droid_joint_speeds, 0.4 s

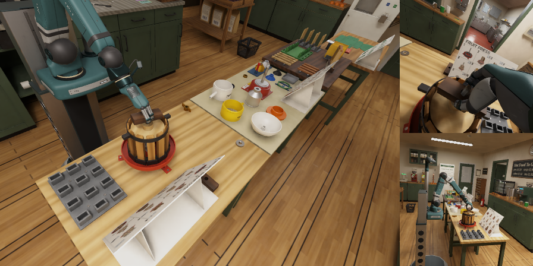R joints -6 6 131 3 24, 524 77 1032, 5 25 -97, 97 -22 -1, 35, tips 16 21 124, 21 71 125, 4 71 125. Torso joints 649. Base. Camera 1031 -295 1585, -38 59 -71, 75 65 13

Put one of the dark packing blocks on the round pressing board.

[-0.03, 0.13, -0.06, 0.01, -0.46, 0.79, 0.000, 0.000, 0.000, 0.000, 0.000, 0.000, 0.000, 0.000, 0.000, 0.000, 0.000, 0.000, 0.000]
